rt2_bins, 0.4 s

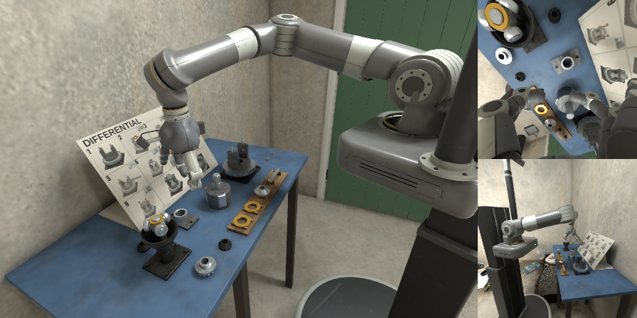R 410 441 149, 0 0 -100, 99 -14 0, 41, tips 0 -33 158, 30 124 157, 0 31 160, -30 125 157. Base. Camera -151 677 520, 71 -52 -47, -62 -78 -7

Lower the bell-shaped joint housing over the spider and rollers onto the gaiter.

0 145 65 120 128 127 175 191 128 129 128 128 128 128 128 128 128 128 128 128 128 128 128
